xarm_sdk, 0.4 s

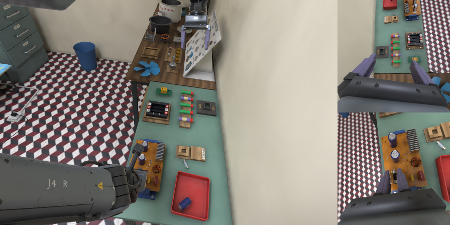R 269 -328 66, 4 57 -82, 100 -8 0, 21. L 469 172 275, 3 -57 -82, -94 26 -22, 94. Base. Camera 331 -593 661, 6 68 -74, 100 2 10
right.set_servo_cartesian([269.4, -327.9, 66.3, -179.9, -35.0, 85.3])
right.set_gripper_position(194)
left.set_servo_cartesian([468.9, 172.1, 274.8, -165.0, -31.7, -113.6])
left.set_gripper_position(850)
base.move(0.0, 0.0, 0.0)

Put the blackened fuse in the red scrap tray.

right.set_servo_cartesian([269.7, -327.8, 53.5, -180.0, -35.0, 85.3])
left.set_servo_cartesian([468.8, 172.0, 274.8, -165.0, -31.7, -113.6])
